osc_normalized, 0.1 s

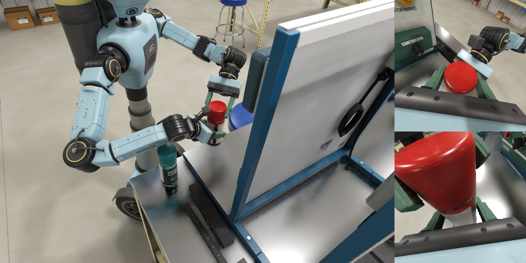R 454 -264 157, 52 68 -51, 79 -62 -1, 65. L 450 -277 249, -11 -82 -56, -99 13 0, 65. Camera 530 -920 793, -16 69 -71, 97 24 2

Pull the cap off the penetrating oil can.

[0.000, 0.000, 0.000, 0.000, 0.000, 0.000, -0.01, 0.000, 0.000, 0.000, 0.000, 0.000, 0.000, 0.00]
